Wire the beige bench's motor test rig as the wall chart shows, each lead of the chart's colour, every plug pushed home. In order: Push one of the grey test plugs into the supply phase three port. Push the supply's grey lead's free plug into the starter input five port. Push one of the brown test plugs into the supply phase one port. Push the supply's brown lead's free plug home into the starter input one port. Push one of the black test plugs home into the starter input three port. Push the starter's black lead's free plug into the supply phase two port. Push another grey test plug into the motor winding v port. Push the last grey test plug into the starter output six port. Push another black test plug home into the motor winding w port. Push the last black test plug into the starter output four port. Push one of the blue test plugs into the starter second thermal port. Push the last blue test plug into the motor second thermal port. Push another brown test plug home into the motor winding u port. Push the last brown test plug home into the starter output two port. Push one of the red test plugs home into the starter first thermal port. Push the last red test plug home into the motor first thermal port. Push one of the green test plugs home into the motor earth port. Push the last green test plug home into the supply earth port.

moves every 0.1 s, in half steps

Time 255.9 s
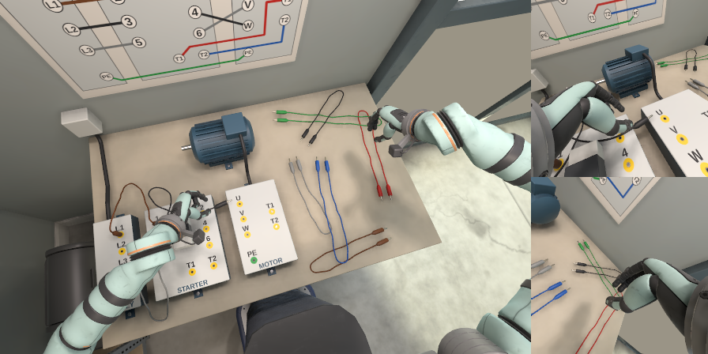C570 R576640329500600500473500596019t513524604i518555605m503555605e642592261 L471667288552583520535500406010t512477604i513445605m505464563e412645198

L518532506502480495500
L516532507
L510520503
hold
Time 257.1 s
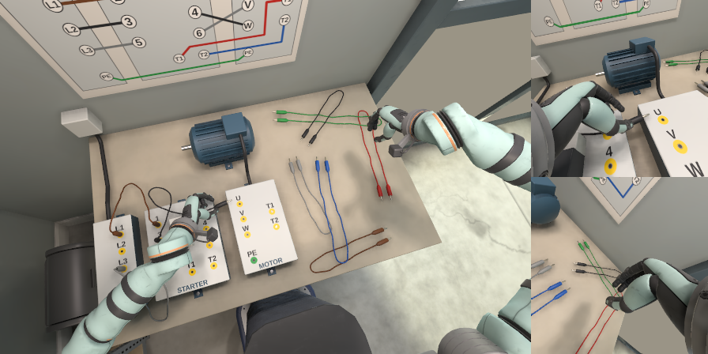C570 R576640329500600500473500596019t513524604i518555605m503555605e642592261 L474674289552582525543500410010t512477604i513445605m505464563e416652199

L503508501501500497500
L506522504502500495500
L508524503502500495500
L507518501503500497500
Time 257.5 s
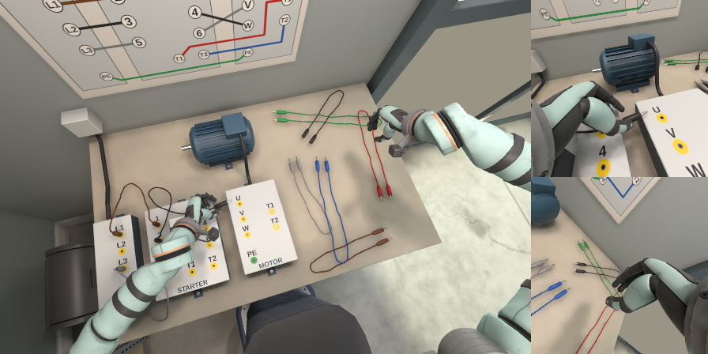C570 R576640329500600500473500596019t513524604i518555605m503555605e642592261 L475678290555580526543500410010t512477604i513445605m505464563e417655198

L507514501
L506512500
hold
hold
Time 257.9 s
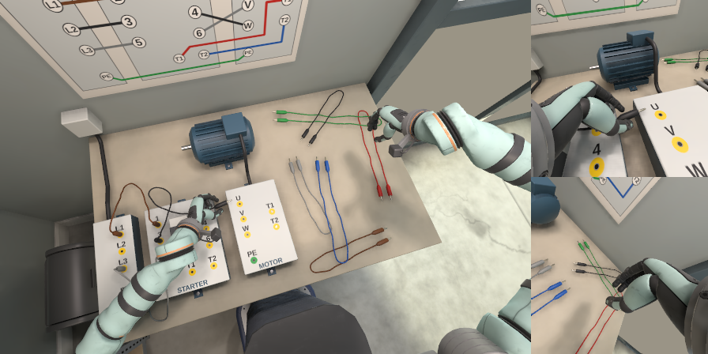C570 R576640329500600500473500596019t513524604i518555605m503555605e642592261 L476680291555579526543500410010t512477604i513445605m505464563e418658198

hold
Lt500495500i500505500
hold
Lt500495500i500505500
L500498500t500495500i501506500
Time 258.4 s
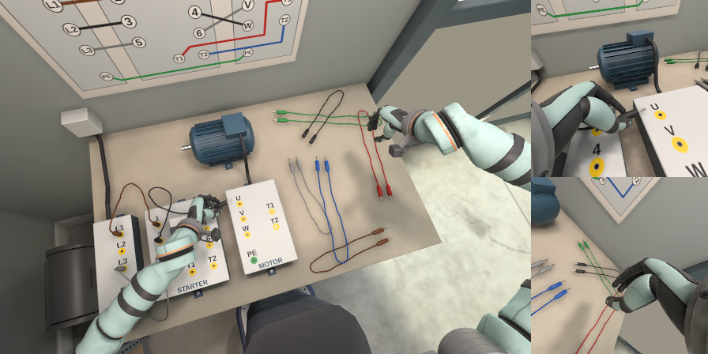C570 R576640329500600500473500596019t513524604i518555605m503555605e642592261 L476680291555579526543500410003t513473605i513449606m505464563e418658198

Lt500497500i500504500
Lt501491497i502510497m500500499
Lt502481492i503518491m500500497
L501498497t503474488i505524487
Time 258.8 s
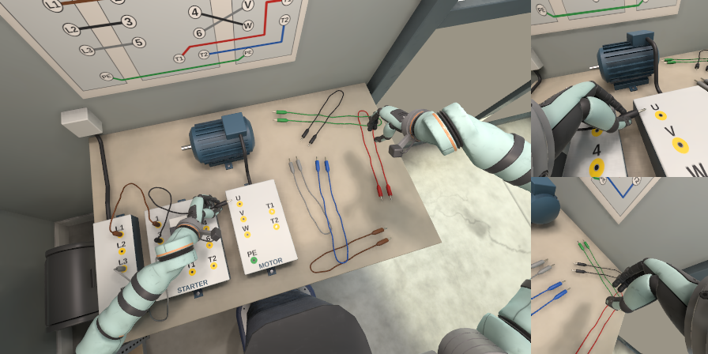C570 R576640329500600500473500596019t513524604i518555605m503555605e642592261 L476680291555579526543500410000t513471604i513452605m505463561e418658198

Lm500500497
Lt503475488i505524488m500500497
hold
Lm500500497
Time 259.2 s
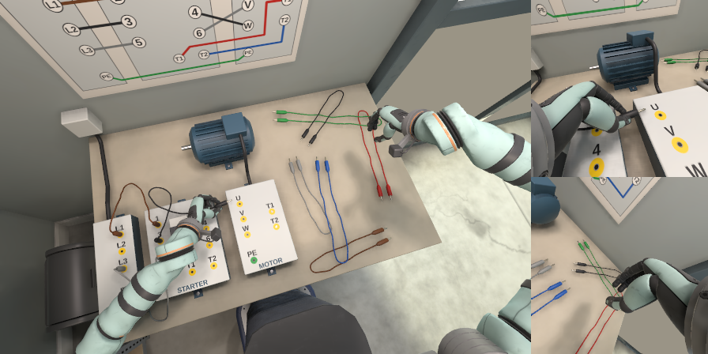C570 R576640329500600500473500596019t513524604i518555605m503555605e642592261 L476680291555579526543500410000t513469604i513452605m505463558e418658198

hold
hold
Lt503475488i506526486m500500498
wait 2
L499486498m500500498
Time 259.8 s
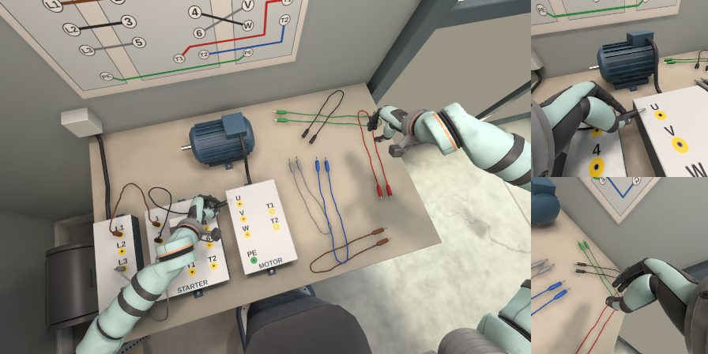C570 R576640329500600500473500596019t513524604i518555605m503555605e642592261 L476680291555579526543500410000t513469604i513452605m505463555e418658198

L499472498
L499460498
L498452496499504503500
L496440495496512510500
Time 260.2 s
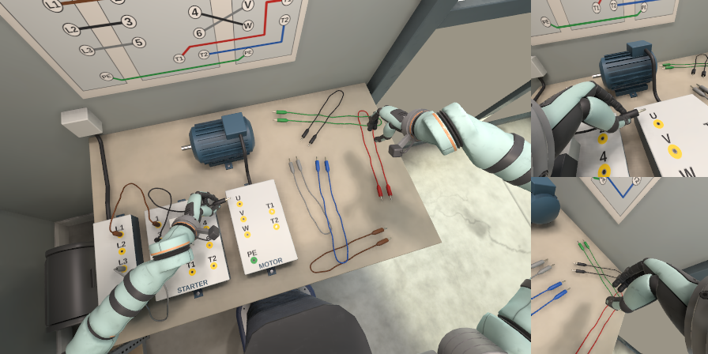C570 R576640329500600500473500596019t513524604i518555605m503555605e642592261 L475671291554581524541500409000t513469604i513452605m505463554e416653200

L493428494493520516500
L489416494492526523500
L484408493492532529500t503474487i505527485m500499499
L483406490493536531500e494422528
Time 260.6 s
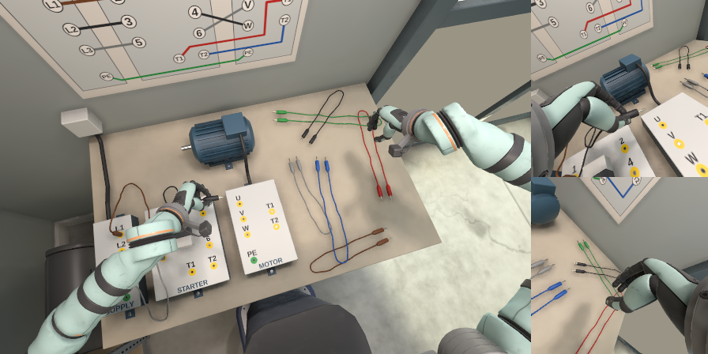C570 R576640329500600500473500596019t513524604i518555605m503555605e642592261 L472653289541591509521501402000t513469604i514452605m505463553e413636206

L482406488494536533500e500430526
L477410486497538534500i505527485e502434521
L470414480499538535500e499440509
L462424475502538536500e497452499
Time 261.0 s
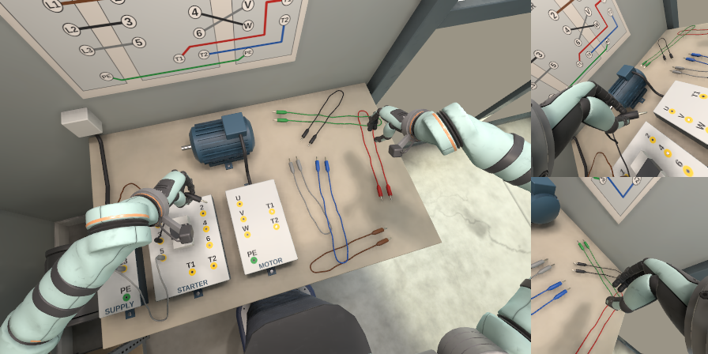C570 R576640329500600500473500596019t513524604i518555605m503555605e642592261 L465635285516599499492501400000t510469603i514452605m505462553e412621209

L453434470504538537500
L444450463508538536500t507474487
L436464459510538535500
L432478456512538534500
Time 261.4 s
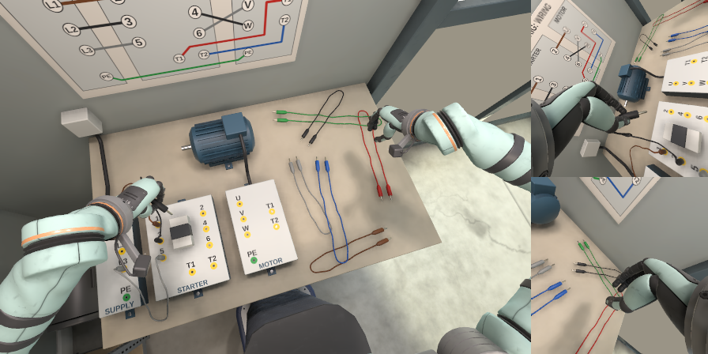C570 R576639329500600500473500596019t513524604i518555605m503555605e642592261 L451625278490599505463501407000t511469604i514452605m505462553e409614202

L430490455514538533500
L428502456517540532500e483516427
L427510454519540531500e486526417
L430524455521538530500e490542418
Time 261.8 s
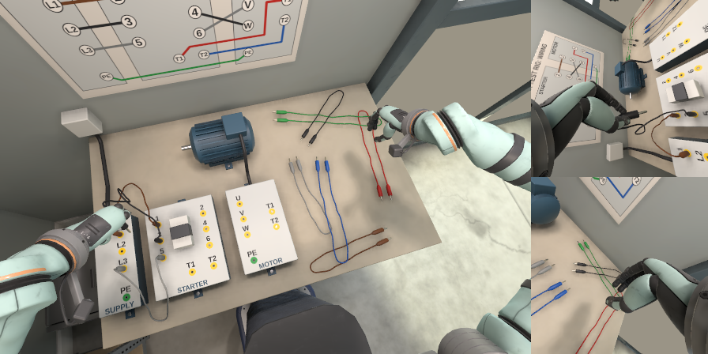C570 R576639329500600500473500596019t513524604i518555605m503555605e642592261 L435626269471592525436501423000t511469604i514452605m505462553e405617184

L435538457522538528500e496566422
L441552461526538526500e507606437
L447564466527538524500e521634450
L456580471528536521500
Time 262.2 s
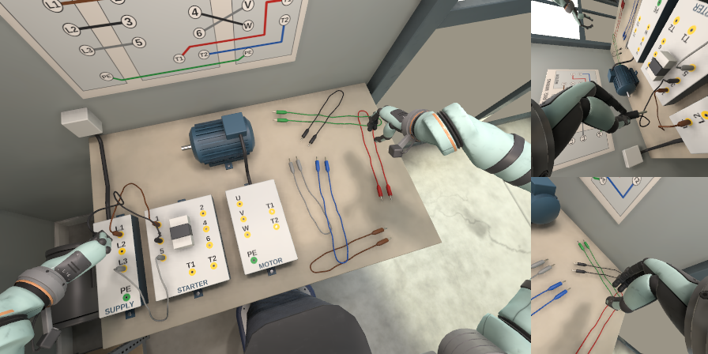C570 R576639329500600500473500596019t513524604i518555605m503555605e642592261 L422639262467578553416501445000t511469604i514452605m505462553e407639169

L466588475529534518500
L472590479528532515500
L478588483525530514500t507474487i505526485
L487578488522524511500e560582493
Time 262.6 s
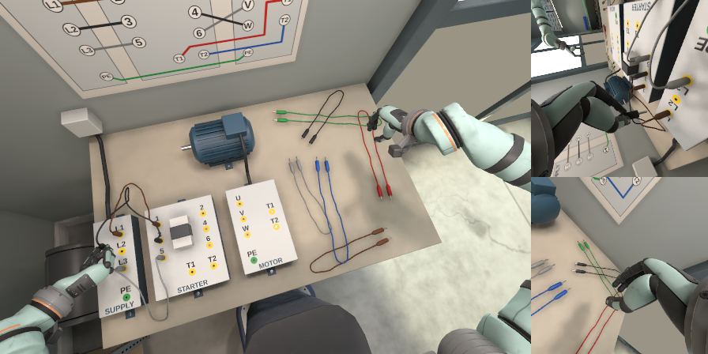C570 R576639329500600500473500596019t513524604i518555605m503555605e642592261 L416658258475562575406501467000t512469604i514452605m505462553e420666162

L493566492516516507500e551562498
L496554495508508503500e537540500
L501542497e524524501
L504522498e512512502
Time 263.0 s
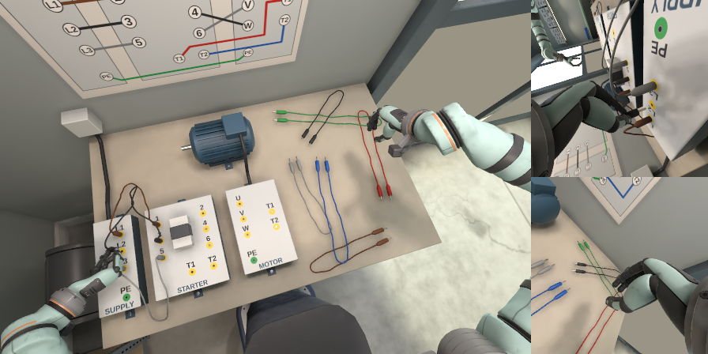C570 R576640329500600500473500596019t513524604i518555605m503555605e642592261 L416669258478557579404501473000t514470604i514453605m505462553e429676162

L502504499498500501500e503502503
Le499500503
hold
hold
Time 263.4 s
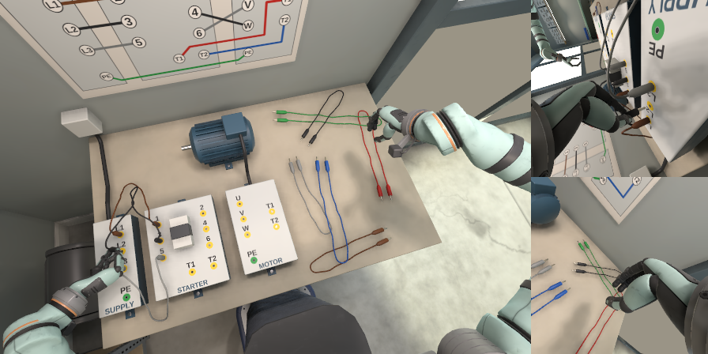C570 R576640329500600500473500596019t513524604i518555605m503555605e642592262 L416670258478557579404500473000t515469604i514453605m505462553e429677162

L501496497
hold
hold
hold
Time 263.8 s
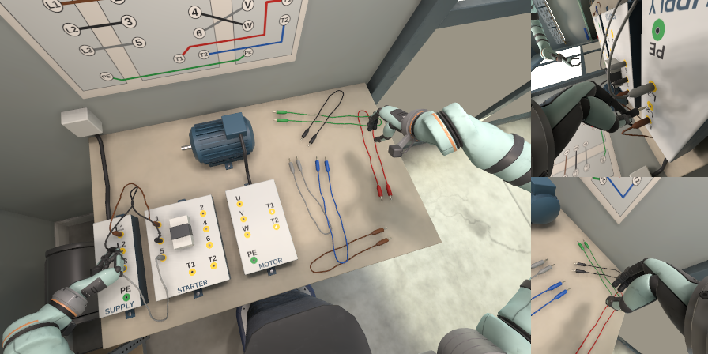C570 R576639329500600500473500596019t513524604i518555605m503555605e642592261 L416669258478557579404500473000t515469604i514453605m505462553e429677162

L500500496501500502500
L499504492502500504500
L500504489500500506500
L501502491
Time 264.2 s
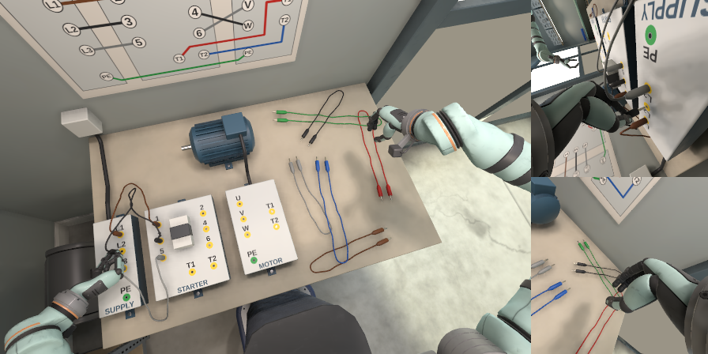C570 R576639329500600500473500596019t513524604i518555605m503555605e642592261 L415671256476556579404497473000t515469604i514453605m505462553e430677161

L502502499
L502502506
L503502507
L504502505t502474487
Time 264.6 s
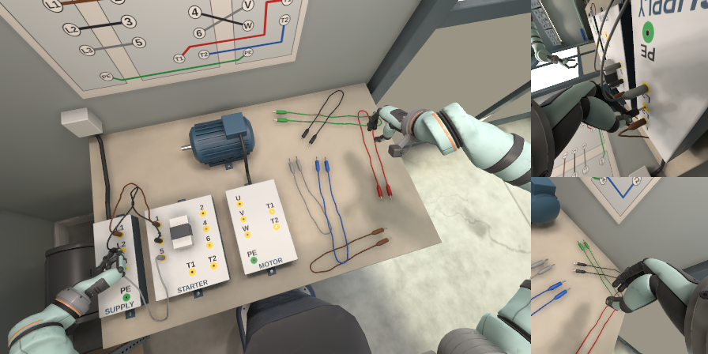C570 R576640329500600500473500596019t513524604i518555605m503555605e642592261 L416672258476556579404497473000t515469604i514453605m505462553e431678161

L502502499
L501502497
L501504497
L501502497
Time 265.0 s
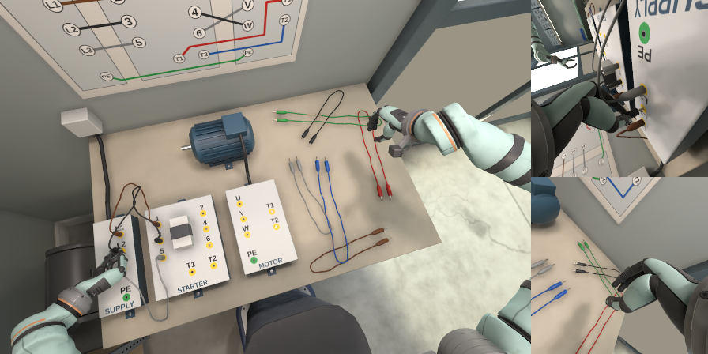C570 R576639329500600500473500596019t513524604i518555605m503555605e642592261 L416673258476556579404497473000t514469604i514453605m505462553e431679161

hold
hold
hold
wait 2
L499504498t504470484i507530482
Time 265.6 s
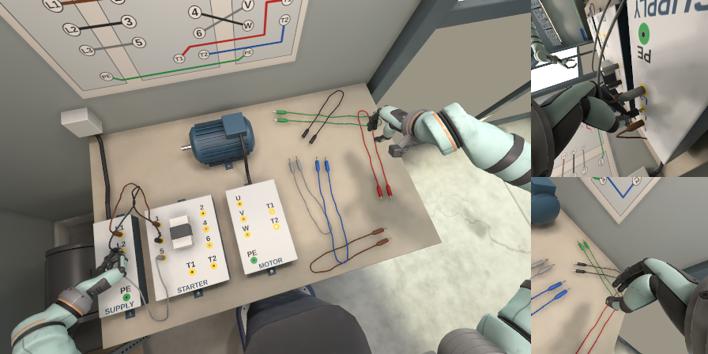C570 R576639329500600500473500596019t513524604i518555605m503555605e642592262 L416673258476556579404497473000t514469604i514453605m505462553e431679161

L499508498t505465479i508534476
L501508497t505464478i508535475
L500510500t505463477
L500510500
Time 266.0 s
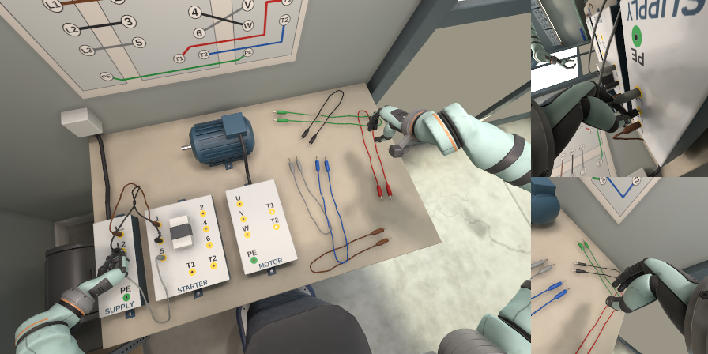C570 R576639329500600500473500596019t513524604i518555605m503555605e642592262 L416675257476556579404497473000t513469604i514453605m505462553e433679161

L497512499
L496514500
L496514502
L496510502i509536475
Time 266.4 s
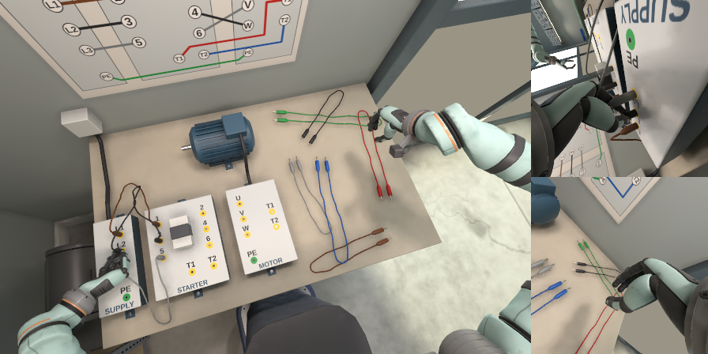C570 R577639329500600500473500596019t513524604i518555605m503555605e642592262 L416676257476556579404498473000t511468603i514453605m505462553e433680161

hold
L496504502
L496500502
hold
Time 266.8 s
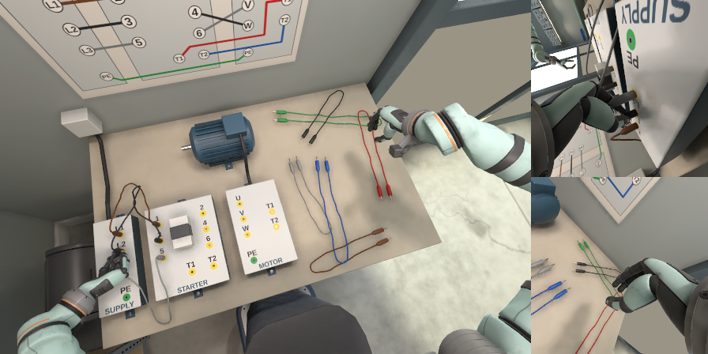C570 R576640329500600500473500596019t513524604i518555605m503555605e642592262 L416676257476556579404498473000t511468603i514453605m505462553e433680161

hold
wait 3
Rt500499500i500502500m500499500
Rt499492502i499510502m500493495
Rt499480502i497522502m501482480
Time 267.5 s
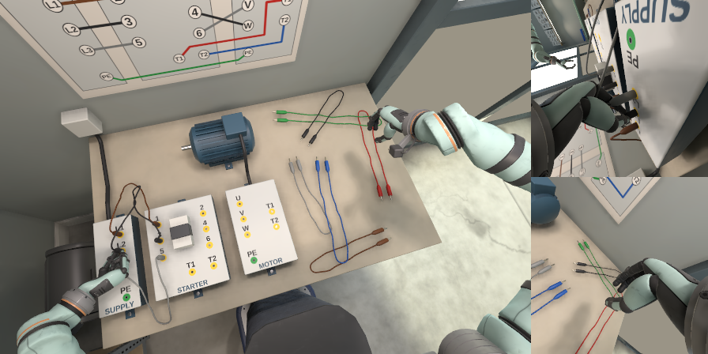C570 R576639329500600500473500596024t512520605i517561607m503551603e642592262 L416676257476556579404498473000t511468603i514453605m505462553e433680161

Rt500471500i496529499m501481465
Rt501473497i496524496m501489468
Rm501499478
Rm501501489
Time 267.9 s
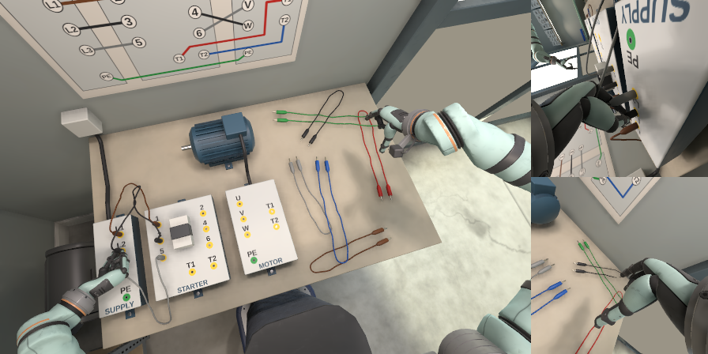C570 R576639329500600500473500596058t513492604i513587604m505537567e642592262 L416676257476556579404498473000t511468603i514453605m505462553e433680161

hold
Ri500501500
Lt507464478i509536474
L498500501t506467482i507533479m500500501
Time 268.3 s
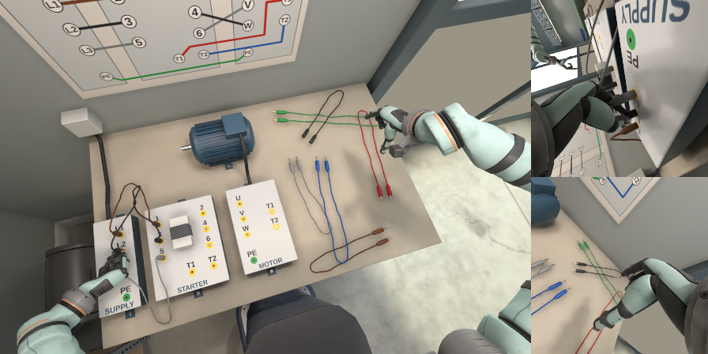C570 R576639329500600500473500596061t513490603i513589604m506537563e642592262 L416676257476556579404498473000t511468604i514453605m505462553e433680161

L498498501t503484493i503517491m500501504
Lt502502500i500498499m500501508
L498498501t501508501i498492500m500501505
Lt501509501i498491501m500500505
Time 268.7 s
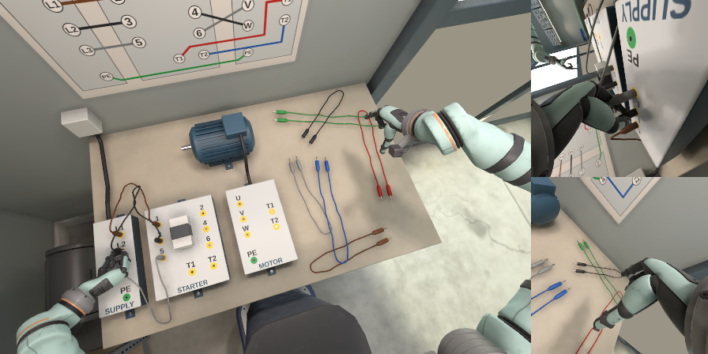C570 R576640329500600500473500596061t513489603i513589604m506537563e642592262 L415676257476557579404497473004t513472604i514448605m506463559e433680161

Lt501508501i498492501m500500502
L503488490t500503500i499497500
L509472479i499500500m500500502
L512460471497494499500i500502500
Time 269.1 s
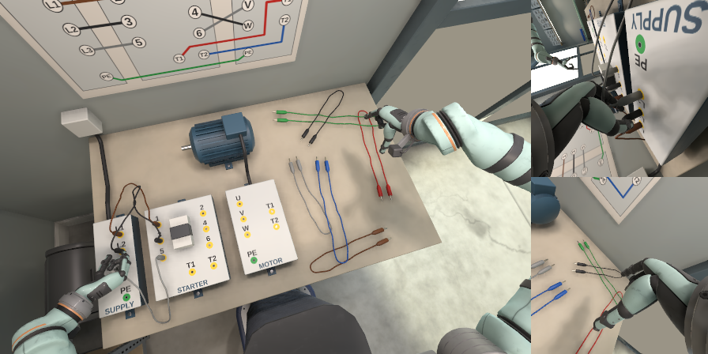C570 R576639329500600500473500596061t513489603i513589604m506537563e642592261 L416673255475557579404497472011t513477604i512444605m506463561e432679159

L516452470490486497500e480476478
L524444479480478493500e464460487
L530438494473468487500
L534440510469460482500
